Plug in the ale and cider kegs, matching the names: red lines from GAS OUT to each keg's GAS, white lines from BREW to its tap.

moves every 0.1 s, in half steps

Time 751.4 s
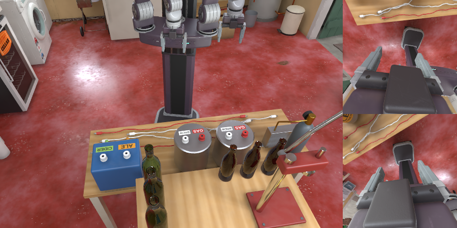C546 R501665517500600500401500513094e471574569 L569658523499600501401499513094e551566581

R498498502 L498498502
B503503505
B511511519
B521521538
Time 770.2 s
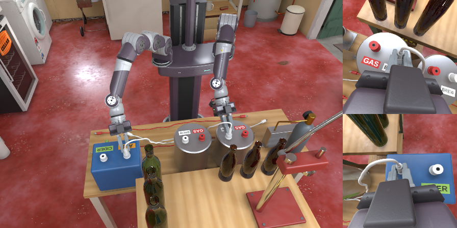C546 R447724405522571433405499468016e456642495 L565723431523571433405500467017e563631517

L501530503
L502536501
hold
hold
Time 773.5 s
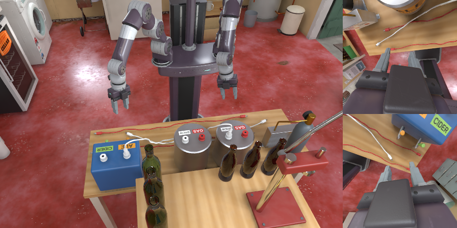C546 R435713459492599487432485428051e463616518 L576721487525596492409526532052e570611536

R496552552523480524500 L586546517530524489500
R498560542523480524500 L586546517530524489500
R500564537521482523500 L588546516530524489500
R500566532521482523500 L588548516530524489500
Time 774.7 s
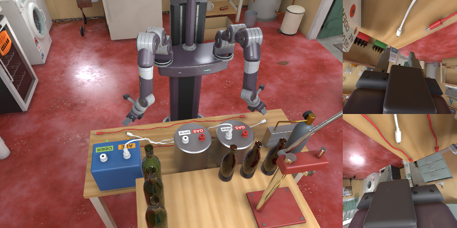C546 R434754476442580514471496404051e471642492 L626754496554578531445506583052e590644504

R504568500514484523500 L548564504519520484500
R506568491510490517500 L545564505513514490500
R508562486506494511500 L541562506506508496500
R506538491 L526540504
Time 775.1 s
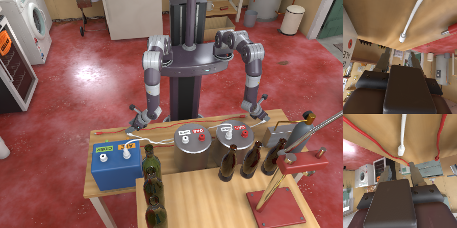C546 R435768475431571516478500402051e476660484 L636768497562571533453499588052e594660499

R503514499
hold
hold
hold
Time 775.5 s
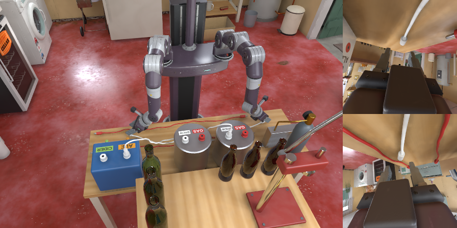C546 R435770474431570515479500402051e477662483 L637770498562571533454500589052e595662499

hold
R499498502
L499498502
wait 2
R499498502 L499498502
hold
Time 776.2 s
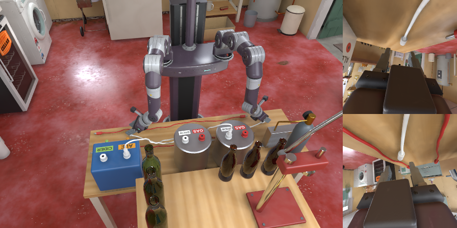C546 R435770474431571515479500402051e477662483 L637770497562571533454500589052e595662499

R496504500500496500486 L500508504501498498474
R492518499498490499500 L500524511
R491528496498488499500 L502536512501498498500
R494530493 L501538509
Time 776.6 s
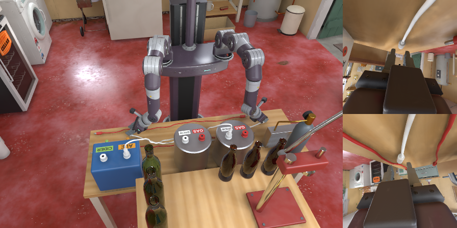C546 R434773474430571511484500401037e476665483 L637774499563570534453500588026e595666498

R498526495 L500532504
R502522496 L499524502
R501514498 L500514500
L499506502
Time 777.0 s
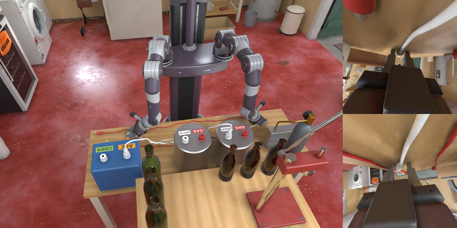C546 R433778472430571510485500401037e476670482 L637780499563570534452500588026e596672497

L499502502497500501500
R502500501
hold
hold
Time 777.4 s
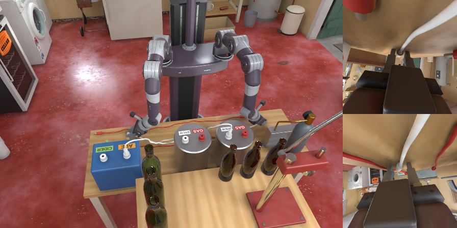C546 R433778472430571510485500401037e476670482 L637780499563570534452500588025e596671497

R502500501500500500463 L500502500500500500475
hold
L503502497
hold
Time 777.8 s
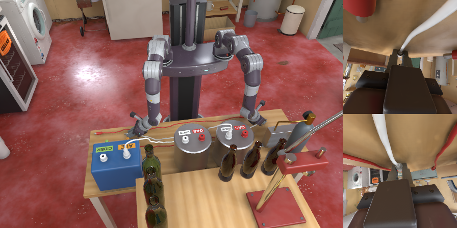C546 R433778472430570510485499401016e476670482 L636780499563570534452500588017e595672497

hold
hold
R502472516498502495500 L495466507
R505442526495504491500 L485428509497498503500
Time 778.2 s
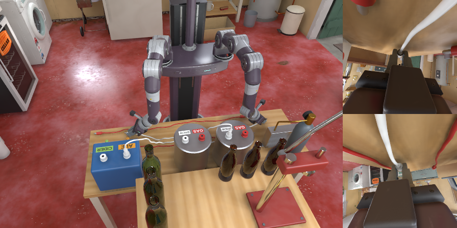C546 R434775473431572510485499401016e476668482 L636776499563570533453500588017e595670498

R501424520491510485500 L466408504491494507500
R494426509487516480500 L448410494486488514500
R489430491486518477500 L431416483482486517500
R486434477484518476500 L420422474480484518500
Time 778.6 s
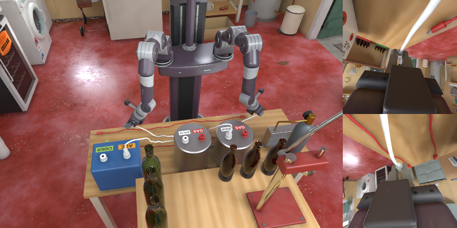C546 R433760474443582509474492404016e471649489 L624758497554579529446506584017e590649503

R482436469484518476500 L415426470479482520500
R479436466482518475500 L413426469479482520500
R479436466482518475500 L411426470479482520500
R479436466482520475500 L410428472477482519500
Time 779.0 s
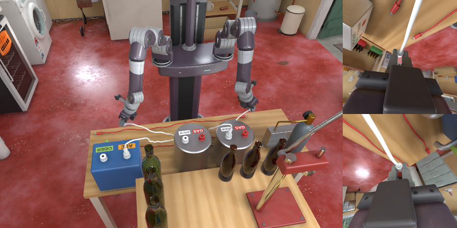C546 R429747467459591505460487409016e464636497 L607743490541589522435511575017e581632511

R479438466483520478500 L407430473478482517500
R481438466483518478500 L405432473476484516500
R481438466481518477500 L403436474476484516500
R481438466481518477500 L400440475475482518500
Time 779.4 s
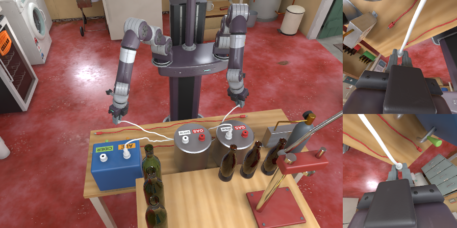C546 R424735459475597497446483418016e459629503 L587729484530595510426517565017e574621521

R480438468481520477500 L397444478474482517500
R480440468480520479500 L394448479472482515500
R481440467480520479500 L392452480472482515500
R483442463480518479500 L389456481472482517500
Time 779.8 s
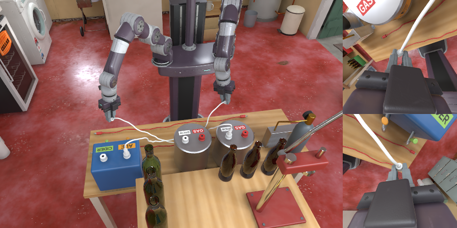C546 R420722452489598487432483429016e455625508 L565719479521598495416521551017e566615530

R484446459480518479500 L388460483469484518500
R485452457478518480500 L388462485469484518500
R488458454478520480500 L388464485469484518500
R491460449478520480500 L386464484467484517500
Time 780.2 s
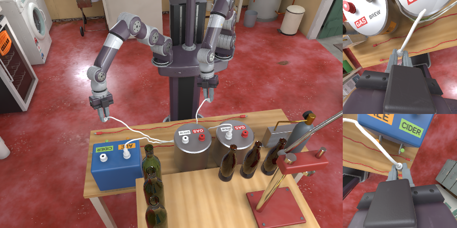C546 R417713442500596473421484441016e451626510 L542712475513596475409522536017e560612537

R496468447478518480500 L386466482466484519500
R498474445477518482500 L389468477466484519500
R499482444475518481500 L399472461466484519500
R502486442475518481500 L411476442466484521500
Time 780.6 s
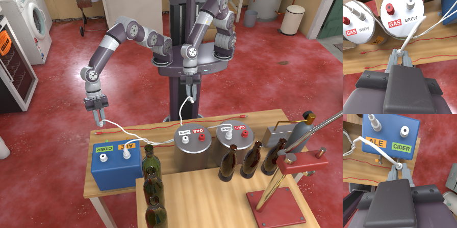C546 R417709430509590458412487454016e448630508 L520706468507589455404517520017e552613540

R505494444475518481500 L434484424466486521500
R507498445477518482500 L457490409466486519500
R509502445475518481500 L481498402468486520500
R510502444475518481500 L497502402468486520500
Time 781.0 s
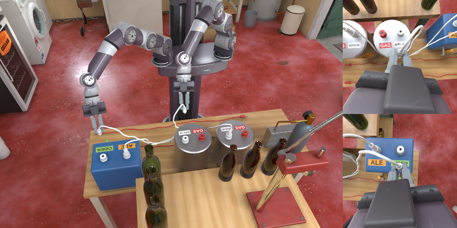C546 R418709418514581442406493467016e446635505 L512706449502578438401508507017e546620533

R511504442477516482500 L505504403475490514500
R511506440481514484500 L506504405484494508500
R514508434485510490500 L508506406490498504500
R516510433491506494500 L507506414
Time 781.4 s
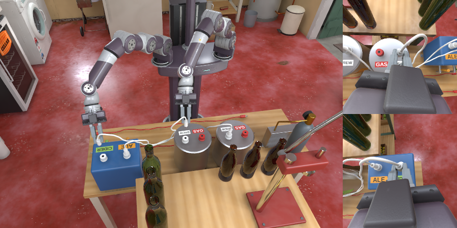C546 R420710405517572432403499476016e445642500 L513709429501572431400503502017e545629522

R514506456 L505502446
R507500483 L504498480
hold
hold
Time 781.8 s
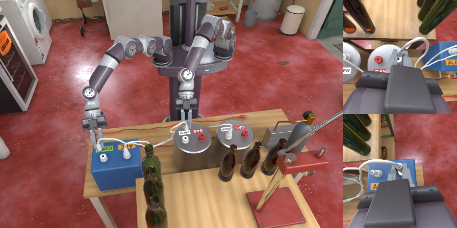C546 R421710401516571432403500476016e445647497 L514709424500571430400503502017e545633518

hold
hold
R504500502
L504496502
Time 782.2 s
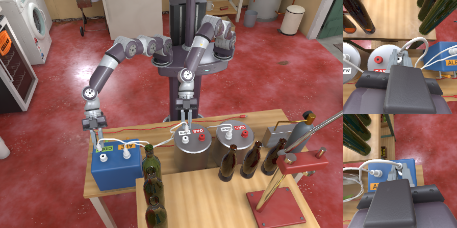C546 R421711400516571432403500476016e445647497 L514709424500571430400503502017e544633518

hold
hold
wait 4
L503498503
hold
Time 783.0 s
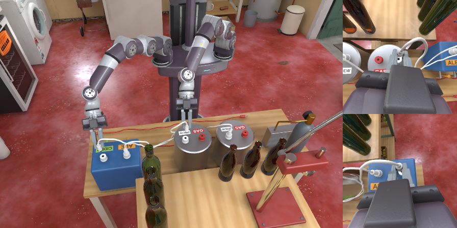C546 R421711400516571432403500476016e445647497 L514709424500571430400503502017e545633518

R503506503498500499500 L502510505499500502500
R503524503494500498500 L498530510498500504500
R501536503493500495500 L495544511498500506500
R501538503 L496546509
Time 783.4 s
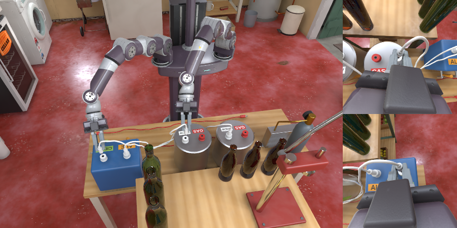C546 R421716400518569430403501476016e444649496 L513715425499571429400500502017e544635517

R500526504498500499500 L500534506
R502510505
hold
R503496503
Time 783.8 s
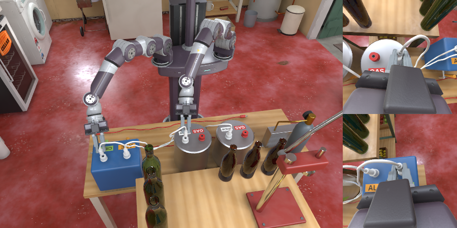C546 R421719401518568429403501476016e444651496 L513719426498571429400500502017e543637517

hold
hold
hold
R502494505
L502498505
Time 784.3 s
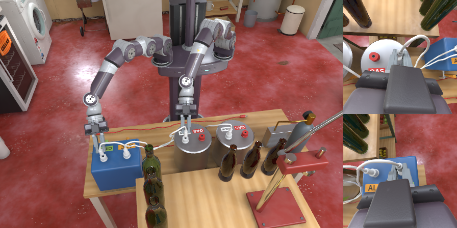C546 R421719401518569429403501476016e444651496 L513719426498571430400500502017e543637517

hold
hold
hold
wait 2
R503500503 L502500501
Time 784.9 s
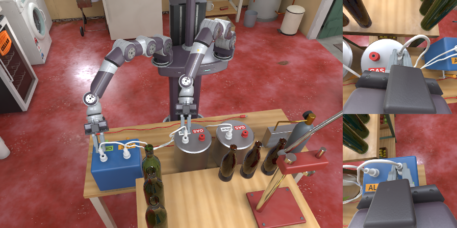C546 R421719401518569429403501476016e444651496 L513719426498571430400500502017e543637517

R503504503 L502504501
R501512503 L502512501
R501514503 L503516503
R501510503 L503510503
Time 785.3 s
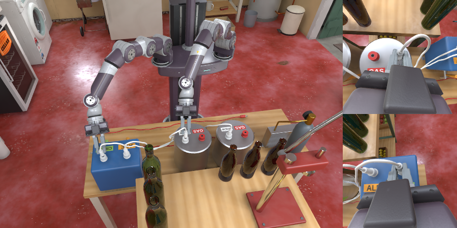C546 R421721401518568429403501476016e443652496 L513721426498571429400500502017e543638516

hold
L502502501
hold
hold
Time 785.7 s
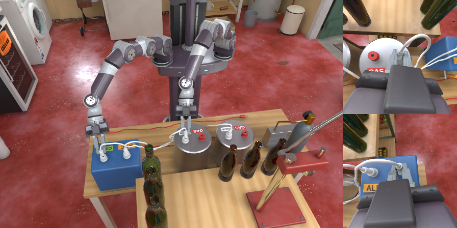C546 R421721401518568429403501476016e443653495 L513721426498571429400500502017e543639516

R503510503 L502512501
R503520503 L502522501
R501528503 L502528501
R501528503 L502528501
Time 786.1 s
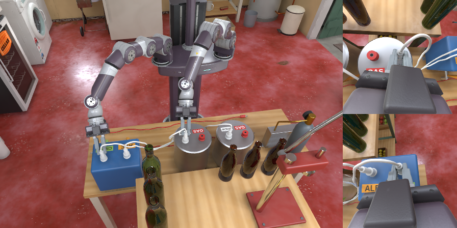C546 R421723401518567428403500476016e443654495 L513723426498570428400500502017e543640515

R501528503 L502528501
R502524501 L502524501
R501506503 L502508501
R501496503 L502496501
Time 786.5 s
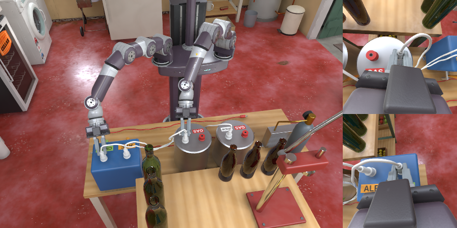C546 R421724401518568429403501476016e443655495 L513724426498570429400500502017e542641515

R501492503 L502494501
hold
hold
R501492503499500502520 L501494503499500502519
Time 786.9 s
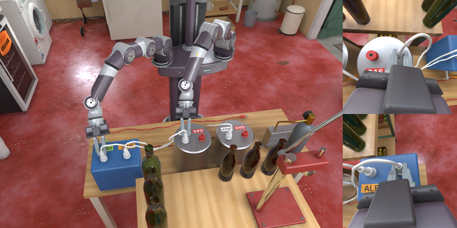C546 R421724401518569430403501476016e443654495 L513724426499571430400500502017e543640515

hold
hold
hold
R501494507 L503494508
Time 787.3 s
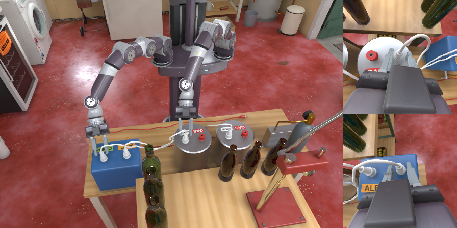C546 R421724401518569429403500476036e443653495 L513723426498571430400500502036e543640515

R495468535502498501500 L504468534
R487440564505496504500 L503438566500498500500
R486432576510490513500 L502428591506488502500
R488448573518482520500 L501440600510478506500
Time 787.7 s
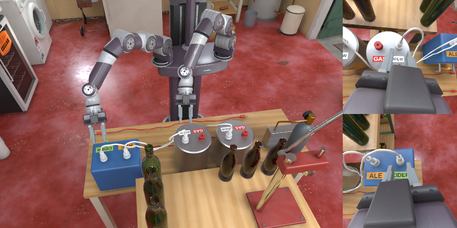C546 R418713412517573433404496471036e443642501 L513712439501572431400498497036e544629524

R488466566525478523500 L496464602514470508500
R488478566527478524500 L492486605516466509500
R488484573525478523500 L492500609517464507500
R488488577523478524500 L502506613517464507500
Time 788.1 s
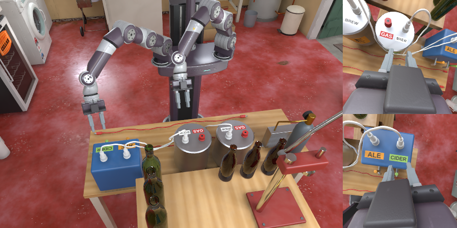C546 R415709426513585449412486455036e445633507 L511709460512579440404494473036e543621536

R489492580523476524500 L526516607516464509500
R490496578523476524500 L550528596516464509500
R489500575524476525500 L571538574516462509500
R489504575524476525506 L586544559514462508506
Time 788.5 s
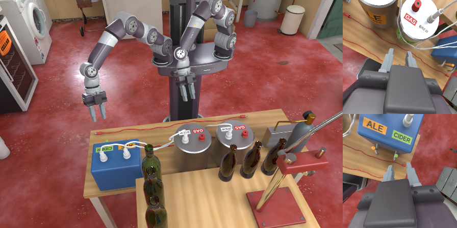C546 R412709442504593464424479439036e447627512 L522715478521585452414492449038e545617542

R487510575523476524500 L593546546513464510500
R483516573520476525510 L597544543513464510510
R481526568520476525500 L598544540513464510500
R481538563522476526500 L596544539511464509500e531498482
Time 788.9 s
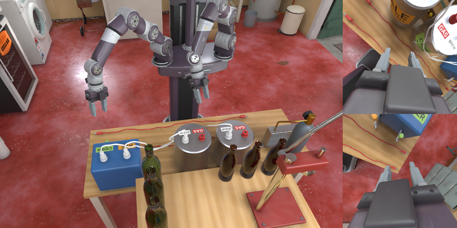C546 R408714455492597476439477424052e449622516 L542724486525591466431492428052e552616541

R480546555519476527500 L596546539511464511500e532500479
R479552546519476527500 L596544539511464511500e535504477
R478558539519476527500 L596544539511464511500e538508476
R478560534518476529500 L597544537509464510500
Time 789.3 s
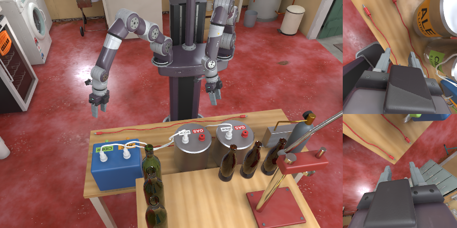C546 R403725464477596487458478412052e449624514 L561733494524595479452493412052e559617537

R479562530517476528500 L597544537509464510500
R480562529517476528500 L596544539508464512500
R481562527517476528500 L596546539506464511500
R481562527516476530500 L593548536505466509500
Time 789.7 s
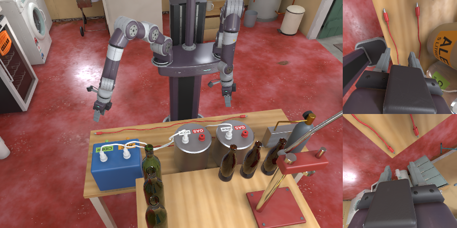C546 R399739469460592492477482404052e447630510 L581743502520598490477495403052e570620532

R481562525516478530500 L587550531505468509500
R482562523516478530500e493554474 L578554525505468509500
R481562520514478529500 L568558519506470507500
R482562517513476531500 L559560515504474506500
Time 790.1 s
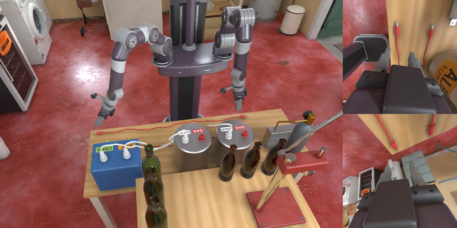C546 R394752474444582495496490401052e445642505 L596755506514599499499499400052e583629526

R482562512513478531500 L551560512502476505500
R484564508514480529500 L546562510503480503500
R483568506511484522500 L543564506502488501500
R483566500506490513500 L542560504
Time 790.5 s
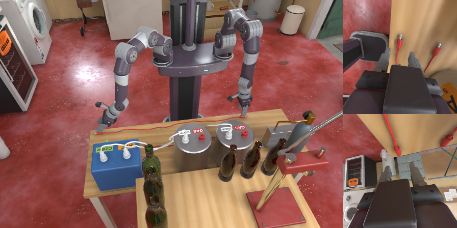C546 R390766475431572494509500400052e444658500 L605769508511599502512501401052e593641521

R489542500501496507500 L527536502
R497516501498498504500 L511512500498500499500
L503498499
L502498501
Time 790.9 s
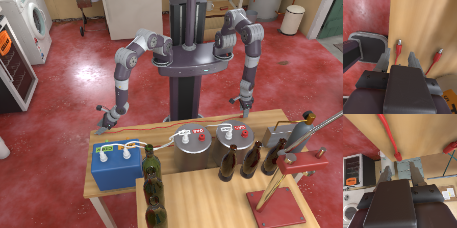C546 R389770475430571493510500401052e443664499 L607772509511599502512500401052e596646521

R499500502500500500474 L502502501500500500475
R497512501500496500500 L498516504499498497500
R496524500500492500500 L498530506499496497500
R497530503500492500500 L498536506
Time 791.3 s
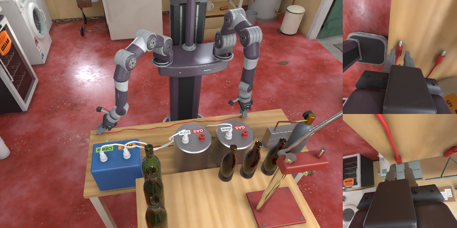C546 R388773475430571490514500401026e442667499 L606776509513599502514500401027e595649522

R499528502 L498534504500498500500
R502522501 L499528502
R502518501 L502520501
L501510503
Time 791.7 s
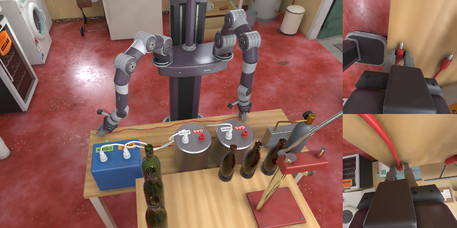C546 R388778475430570490515500401026e442671499 L606781509512599502514500401027e595655522

R501504503
hold
hold
R501504503500500500474 L501504503500500500474
hold
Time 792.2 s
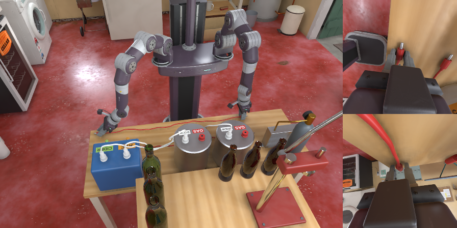C546 R388778475430570489515500401017e442672499 L606781510512599503515501401017e595655521

hold
hold
hold
R502504501501500498500
